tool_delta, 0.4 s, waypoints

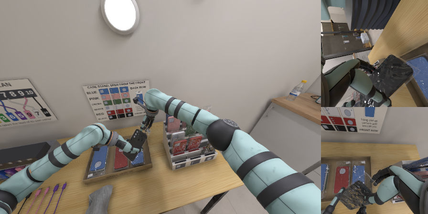R -91 423 399, -48 75 -45, 33 63 70, 30, tips 12 17 104, 20 59 105, 5 60 105. L -138 478 343, 31 69 65, -81 -17 56, 76, tips 13 6 104, 18 -82 106, 3 -82 105. Base. Head 6 32. Camera 674, 0 57 82, 100 0 0

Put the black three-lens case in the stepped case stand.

R500498521500500500487t500506500i500492500m500492500 L500500500500500500485t500489502i500508501m500504500 B500500500 E500501
